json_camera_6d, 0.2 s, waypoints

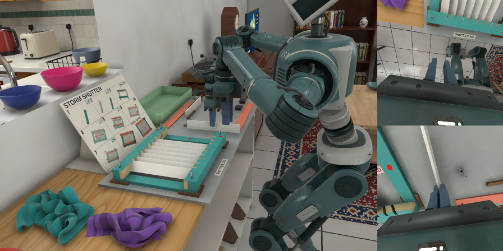R 107 -10 1441, 4 93 37, 33 -36 87, 4. L 114 -19 963, 6 92 39, 41 -38 83, 18. Base. Camera 616, -5 -92 -39
{"right": {"position": [0.107, -0.010, 1.441], "rotation": [-0.944, -0.081, 0.319, 0.326, -0.362, 0.873], "gripper": 0.004}, "left": {"position": [0.114, -0.019, 0.963], "rotation": [-0.909, -0.115, 0.400, 0.413, -0.377, 0.829], "gripper": 0.018}, "base": [0.000, 0.000, 0.000]}

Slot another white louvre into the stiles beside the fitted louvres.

{"right": {"position": [0.089, -0.036, 1.413], "rotation": [-0.944, -0.079, 0.320, 0.330, -0.266, 0.906], "gripper": 0.000}, "left": {"position": [0.114, -0.019, 0.963], "rotation": [-0.909, -0.115, 0.400, 0.413, -0.377, 0.829], "gripper": 0.018}, "base": [0.000, 0.000, 0.000]}
